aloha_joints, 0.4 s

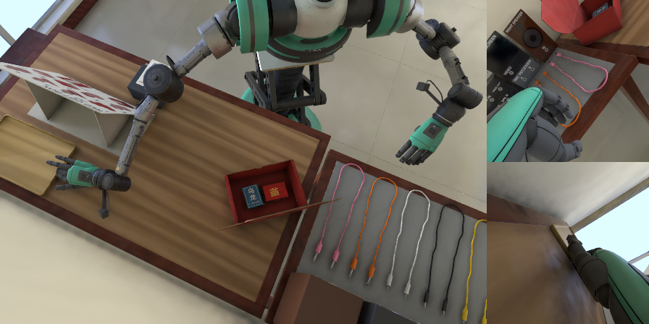R joints 49 65 -44 40 12 -81 86, 330 -827 -14, -42 -33 -84, -19 -88 44, 0, tips 57 103 74, 22 112 122, 4 106 125, -17 144 97, -40 123 85. L joints 25 59 -5 120 80 -73 -24, 480 240 109, 12 -2 -99, -58 81 -9, 35, tips 15 -22 124, 21 -72 125, 4 -72 125, -12 -72 121, -27 -74 109. Torso joints 184. Base. Camera 720 -365 975, -32 9 -94, 19 98 3
[0.438, 1.028, -0.079, 2.102, 1.396, -1.275, -0.424, 0.37, 0.015, -0.022, 0.124, 0.021, -0.072, 0.125, 0.004, -0.072, 0.125, -0.012, -0.072, 0.121, -0.027, -0.074, 0.109, 0.851, 1.128, -0.768, 0.690, 0.217, -1.409, 1.496, 0.00, 0.057, 0.103, 0.074, 0.022, 0.112, 0.122, 0.004, 0.106, 0.125, -0.017, 0.144, 0.097, -0.040, 0.123, 0.085, 0.184, 0.000, 0.000, 0.000]

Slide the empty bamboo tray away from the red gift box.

[0.438, 1.028, -0.079, 2.103, 1.396, -1.275, -0.424, 0.45, 0.015, -0.018, 0.124, 0.021, -0.076, 0.125, 0.004, -0.076, 0.125, -0.012, -0.076, 0.121, -0.027, -0.078, 0.109, 0.851, 1.127, -0.769, 0.690, 0.216, -1.409, 1.497, 0.28, 0.056, 0.104, 0.074, 0.026, 0.145, 0.096, 0.004, 0.152, 0.103, -0.017, 0.144, 0.097, -0.040, 0.122, 0.086, 0.184, 0.000, 0.000, 0.000]
